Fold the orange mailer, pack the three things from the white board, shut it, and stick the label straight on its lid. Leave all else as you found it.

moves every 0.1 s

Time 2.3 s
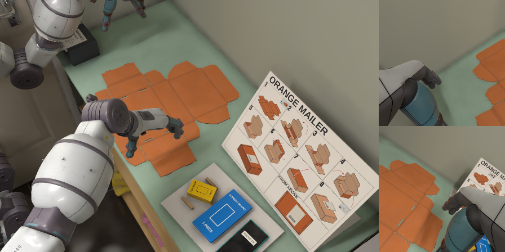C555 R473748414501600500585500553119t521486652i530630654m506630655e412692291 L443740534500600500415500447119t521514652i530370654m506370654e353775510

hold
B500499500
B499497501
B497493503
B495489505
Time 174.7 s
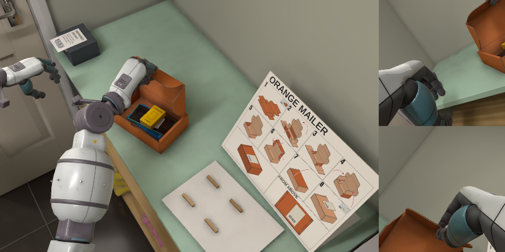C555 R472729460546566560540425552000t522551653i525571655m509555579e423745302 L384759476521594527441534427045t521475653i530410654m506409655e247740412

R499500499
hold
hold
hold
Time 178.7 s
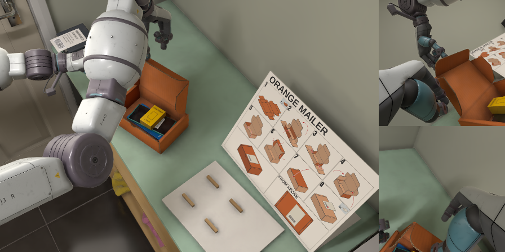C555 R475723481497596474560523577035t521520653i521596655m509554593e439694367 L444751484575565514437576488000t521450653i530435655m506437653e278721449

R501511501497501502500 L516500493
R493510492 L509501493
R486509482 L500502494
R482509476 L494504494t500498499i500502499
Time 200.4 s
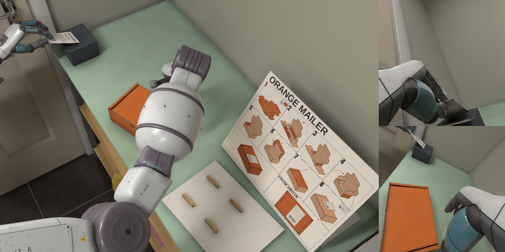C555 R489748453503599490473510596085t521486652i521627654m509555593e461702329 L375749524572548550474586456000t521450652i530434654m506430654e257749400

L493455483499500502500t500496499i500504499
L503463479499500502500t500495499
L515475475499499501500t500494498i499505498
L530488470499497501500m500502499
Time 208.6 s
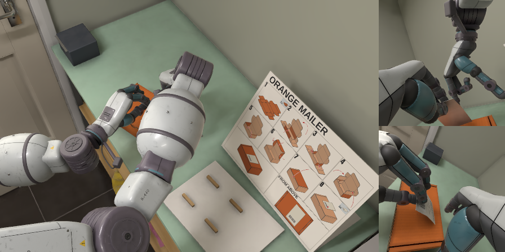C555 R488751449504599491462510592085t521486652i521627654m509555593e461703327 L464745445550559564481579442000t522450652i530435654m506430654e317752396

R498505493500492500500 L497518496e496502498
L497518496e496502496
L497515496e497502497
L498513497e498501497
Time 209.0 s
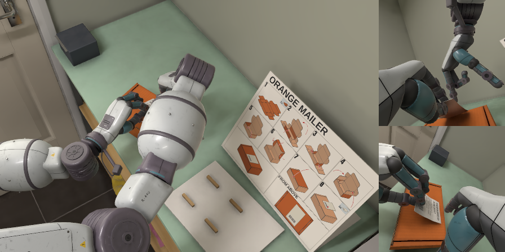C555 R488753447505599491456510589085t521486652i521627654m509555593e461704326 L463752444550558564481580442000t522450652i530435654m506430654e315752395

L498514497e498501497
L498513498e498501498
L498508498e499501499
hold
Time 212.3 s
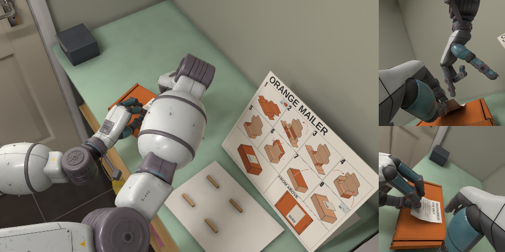C555 R488753447505599491455510589085t521486652i521627654m509555593e461703327 L463757443550558564481579442000t522450653i530435654m506430655e314753395

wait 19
Lt501495498
R498504497500498500500 L500501500
R495511492500493500500 L501504500500502500500
R494516490500491500500 L501507500500503500500
R497516493 L500508500
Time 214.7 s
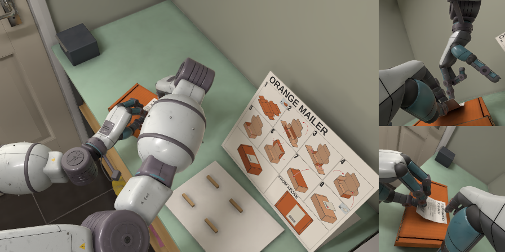C555 R487756445505599491450510586085t521486652i521627654m509555593e460705325 L463758443551558563480579443000t522451653i530435654m506430655e313753395

R499512497 L499506500500501500500
R500509499
R500507500
R500506501
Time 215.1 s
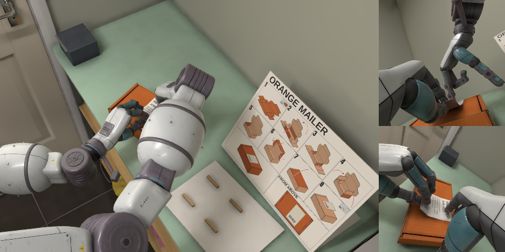C555 R486760444505599491447510584085t521486652i521627654m509555593e460706325 L463760443552558562479579443000t522451653i530435654m506430655e313753396

R500506500
R500507500
R500507500i500503499
Ri501504499
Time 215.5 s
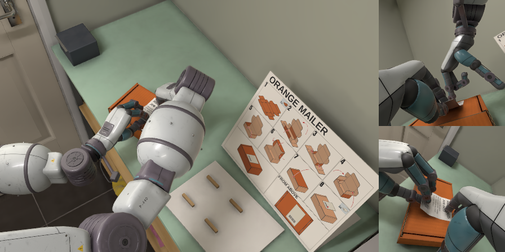C555 R486762444505600492447509584085t521486652i521627653m509555593e459707325 L463759443552558562479579443000t521451653i530435654m506430655e313753396

hold
hold
Ri501503499
hold
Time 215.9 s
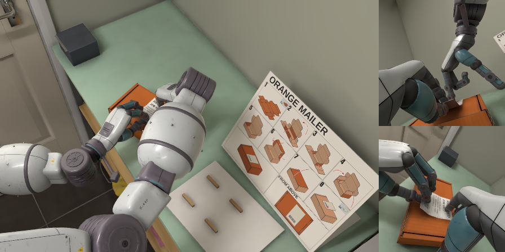C555 R486762444504600493447508585086t521486652i522629653m509555593e459707325 L463760443552558562479579443000t521451653i530435654m506430655e313753395

hold
Ri501503499 L501499501
L501498502
hold
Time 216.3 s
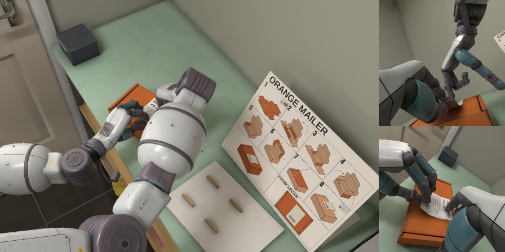C555 R486762444504600493447508585086t521486652i522629653m509555593e459707325 L463760443552558562479579443000t521451653i530435654m506430655e313753396

Ri501503499
hold
hold
hold
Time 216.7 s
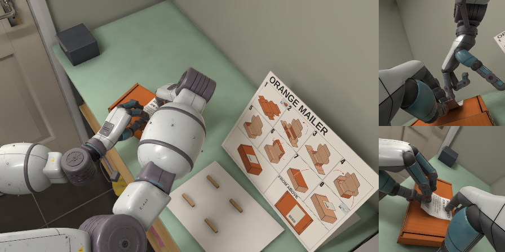C555 R486762444504600493447508585086t521486652i522629653m509555593e459707325 L463759443552558562479579443000t521451653i530435654m506430655e313753396

hold
hold
hold
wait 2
Ri500501499
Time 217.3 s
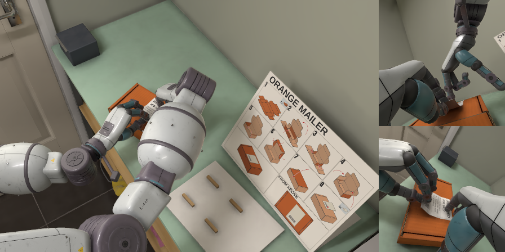C555 R486762444504600493447508585086t521486652i522630653m509555593e459707325 L463759443552558562479579443000t521451653i530435654m506430655e313753396

Ri500500499
Ri500499500
R499505500i501497501
Ri501495502
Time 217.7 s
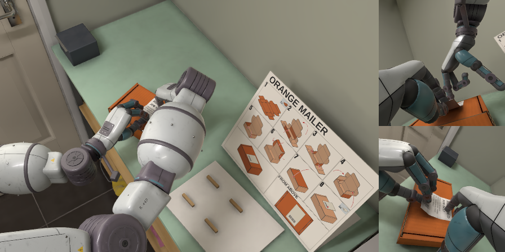C555 R486762444504600493447508585086t521486652i522629652m509555593e459707325 L463759443552558562479579443000t522451653i530435654m506430655e313753396

Ri501493502
Ri501491503
Ri501490503
Ri501488503
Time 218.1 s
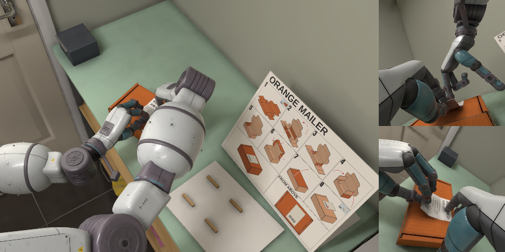C555 R486762445504600494447508585085t521486652i521627653m509555593e459707325 L463759443552558562479579443000t522451653i530435654m506430655e313753396

Ri501488503
Ri502487503 Lt500494498i500504498m500503499
Ri502487503 Lt500493498i500505498
Lt500492498
Ri502488503
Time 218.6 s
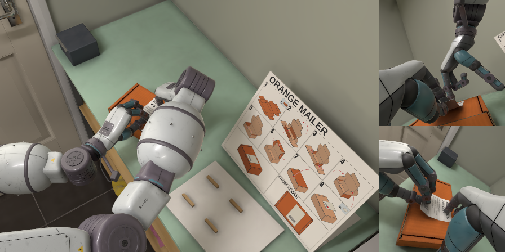C555 R486761445504600494447507585083t521486652i522624654m509555593e459707325 L463759443552558562479579443000t522451653i530435654m506430655e313753396

L500500501498501502500t500495499i500503499m500502499
L501500503493504505500t500499500i500501500m500501500
L502499505489507508500t500501500i500499500m500499500
L503497506488509510500
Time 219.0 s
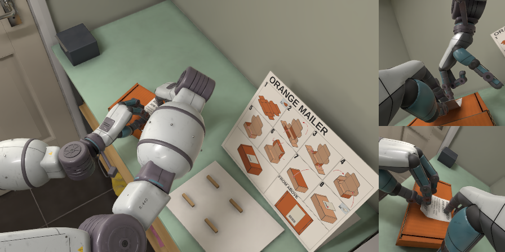C555 R486761445504600494447507585082t521486652i522623655m509555593e459707325 L463759444551566555472573438000t521451653i530434654m506430655e312753397

L504497505487509511500t500501500i500499500m500498500e499493522
Ri501490502 L504497505487509510500t500501499i500498500m500498500
L504498504487509510500t500504499i500496500m500496500
L504498504487510510500t501510500i500490500m500493500
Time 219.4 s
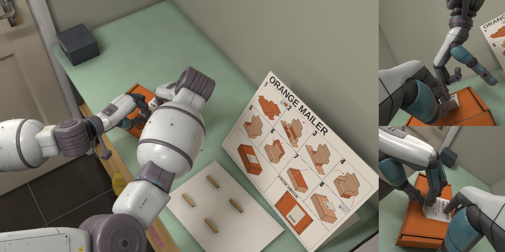C555 R486761445504600494447507585082t521486652i522622655m509555593e459707325 L464759445546581536454557431003t521453653i530433654m506427655e312750406

L503498503488509510500t501513500i500489500m500493500
L501498501491507508500t502512500
L500499499494504505500t502509500i500495501
L500498498497502502500
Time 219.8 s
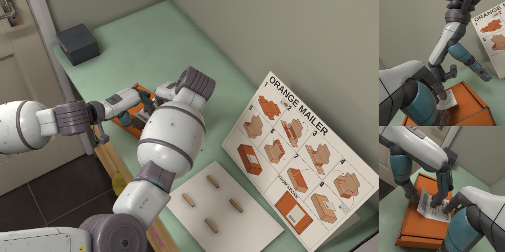C555 R486761445504600494447507585082t521486652i523621655m509555593e459707325 L464760445539589521442542430025t521466653i530422654m506421655e313746414

hold
Ri499492501 Lt501502501
hold
Lt501500501
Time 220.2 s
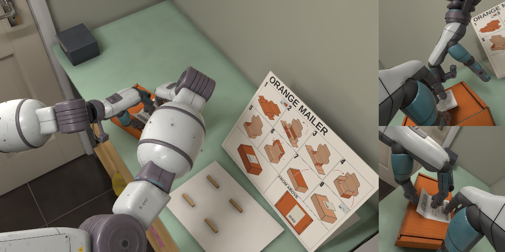C555 R486761445504600494447507584081t521486652i523620655m509555593e459707325 L464759445539590520441541430028t521468653i530420655m506421655e314745414

Lt501499500
L500500499t501498500
Lt500497500
Ri499492502 Lt499496500
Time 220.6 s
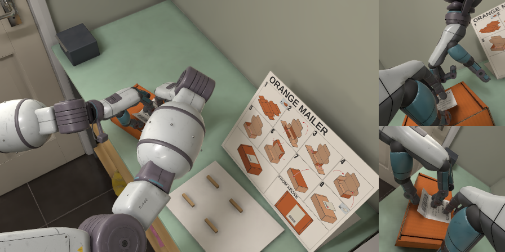C555 R485761445504600494447507584081t521486652i522621655m509555593e459707325 L464759444539590520442541430026t522467654i530420655m506421655e313745414

hold
hold
hold
Ri499493501
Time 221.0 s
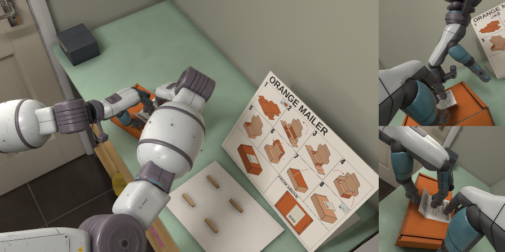C555 R485761445504600494447507584081t521486652i522620656m509555593e459707325 L464759444539590520442541430023t521464653i530420655m506421655e313745414

Ri499494501
Ri499495500
Ri499496500
hold
Ri500496501
Ri500495501
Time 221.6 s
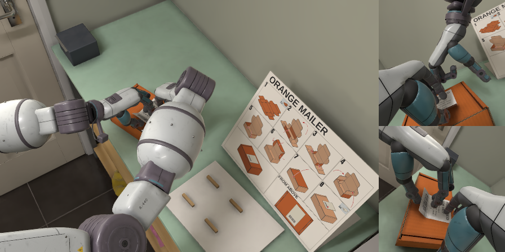C555 R486761444504600494447507584082t521486652i522621655m509555593e459707325 L464759444539590520442541430023t521464653i530420655m506421655e313745414

hold
Ri499494501
hold
Ri499493501
hold
Ri500492502
Ri500492502
Ri500492502
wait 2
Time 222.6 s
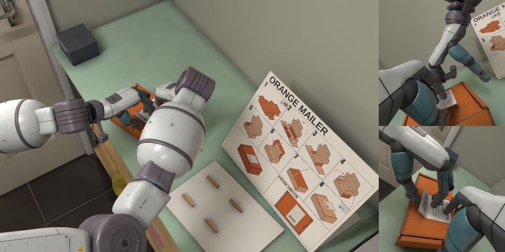C555 R485761445504600494447507584081t521486652i522620655m509555593e459707325 L464759444539590520442541430023t521464653i530420655m506421655e313745414

Ri500493501
hold
Ri500494501
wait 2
R502509498 L500501500
R502510498 L499501498
L498501497
L498501497
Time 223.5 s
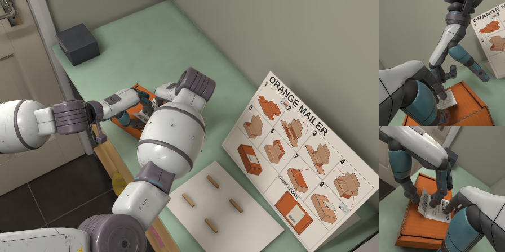C555 R486761444504600494447507584082t521486652i522621655m509555593e459707325 L463759443539590520442541430023t521464653i530420655m506421655e313746414

R502510499
hold
Ri499494501
hold
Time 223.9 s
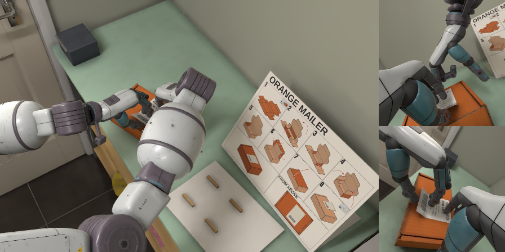C555 R486761444503600495447506584082t521486652i522621655m509555593e459708325 L463759443539590520442541430023t521464653i530420655m506421655e312746414

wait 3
L502502501
hold
hold
L501502501
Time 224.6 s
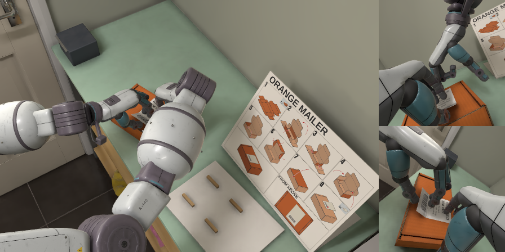C555 R486762445503600495447506584082t521486652i522621655m509555593e459708325 L463759443539590520442541430023t521464653i530420655m506421655e313746414

hold
hold
hold
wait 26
L499501498
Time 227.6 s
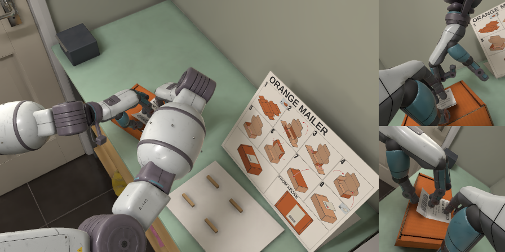C555 R486761445503600495447506584082t521486652i522621655m509555593e459708325 L463759443539590520442541430023t521464653i530420655m506421655e313746413

Ri500495501 L497501496
L495500493e495501500
L494499491
L492498489
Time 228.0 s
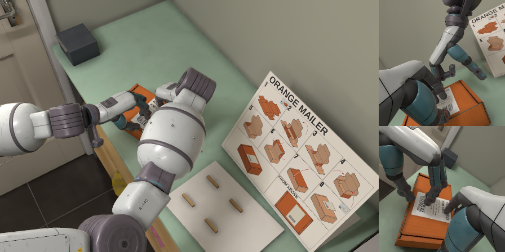C555 R486761445503600495447506584082t521486652i522621655m509555593e459707325 L461758440539590520442542430023t521464653i530420655m506421655e311747413

L492499489
L495499493
hold
hold
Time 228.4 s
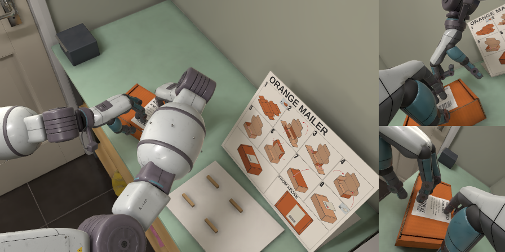C555 R486761444503600495447506584082t521486652i522621655m509555593e459708325 L458758437539590520442542430023t521464653i530420655m506421655e309748411

hold
Ri499494501
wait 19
Ri499493501
hold
hold
Ri500493501
hold
hold
Ri500492502
hold
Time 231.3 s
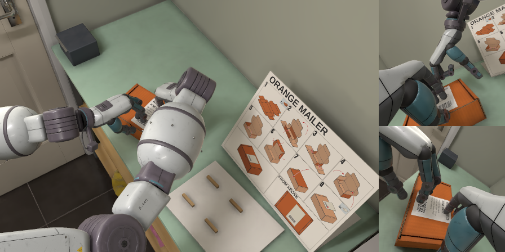C555 R486761445503600495447506584082t521486652i522621655m509555593e459708325 L459758437539590520442541430023t521464653i530420655m506421655e309748412

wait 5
Ri499493501
Ri499494501
hold
hold
Ri500495501
hold
hold
hold
hold
Ri499495501
hold
Ri499496500
hold
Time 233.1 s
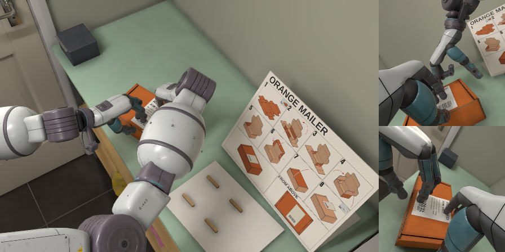C555 R486762444503600495447506584082t521486652i522621655m509555593e459708325 L459758437539590520442541430023t521464653i530420655m506421655e309748412

hold
hold
Ri500494502
Ri500493502
hold
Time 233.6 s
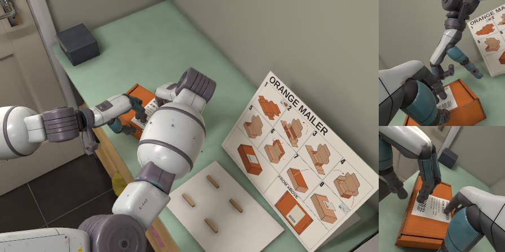C555 R486762444503600495447506584082t521486652i522621655m509555593e459707325 L459758437539590520442541430023t521464653i530420655m506421655e309748412

hold
hold
hold
hold
Ri499494501
Ri499495501
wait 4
Ri499496500
hold
hold
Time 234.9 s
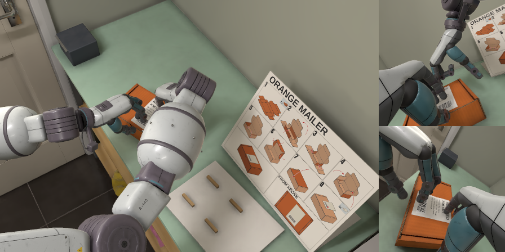C555 R486762444503600495447506584082t521486652i522621655m509555593e459708325 L459758437539590520442541430023t521464653i530420655m506421655e309748412

hold
Ri499494501
Ri500493502
Ri500492502
R500505498 L492496498t500503500i500497500m500497500
R499499497 L479489495t500507500i500493500m500493500
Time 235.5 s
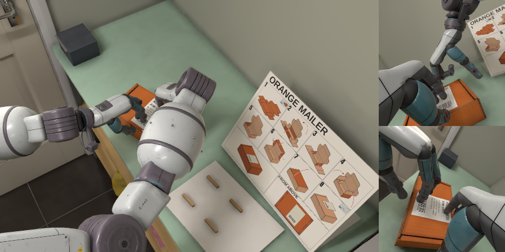C555 R486761445503600495447506584082t521486652i522621655m509555593e459708325 L458758437539590520442541430023t521464653i530420655m506420655e308748411

R495495492 L469484493t500510500i500490500m500490500e475501505
R489492485 L467481493t500511500i500489500m500489500
R485495481i500507499 L467481492t500511500i500489500m500489500
R484503479i500513497 L467483491t500510500i500490500m500490500
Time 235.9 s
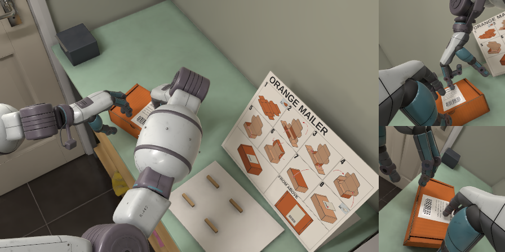C555 R483759441505600492447510584078t521486652i522614656m509555593e460709319 L447751434540589520442542430045t521474654i530409655m506409655e298748413

R488509484i500513497 L476489494
R494510493i500508498 L489496497499500501500
R499508500
R501509501
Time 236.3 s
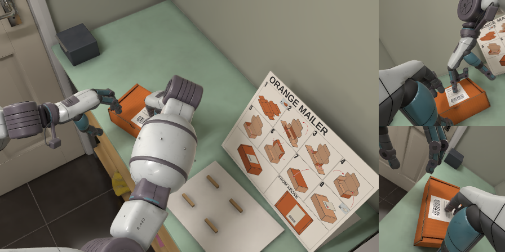C555 R479761436506599492448510585086t521486652i522629653m509555593e460711314 L439746432540590520442541430061t521482654i530401655m506401655e293749413

R500504499
R499496498
R495493494i500502499
R491492489
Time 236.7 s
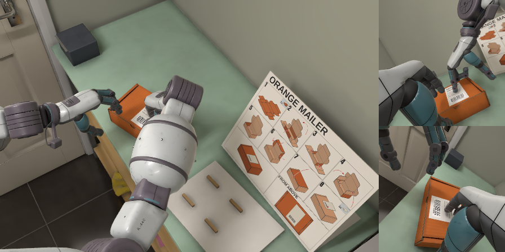C555 R478760435505600492447510584085t521486652i522627654m509555593e460711313 L439747432539590520441541430061t521483654i530401655m506401655e293749413

R488498484
R487505483e501504480
R490508487
R496509494
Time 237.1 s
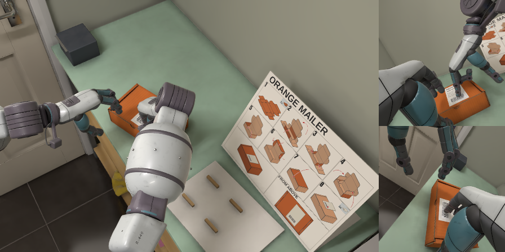C555 R474761429506599491448510585084t521486652i522625654m509555593e461713306 L439747432539590520441541430061t521483654i530401655m506401655e293749413

R499507500
R500508501
R500506500
Ri499506498
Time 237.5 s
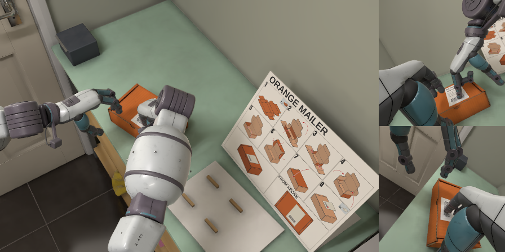C555 R474762429505600492447509584083t521486652i522625654m509555593e460713305 L439747432539590520441541430061t521483654i530401655m506401655e293748413

Ri499507497
Ri500507497
Ri500506498 L500500501
Ri500507497
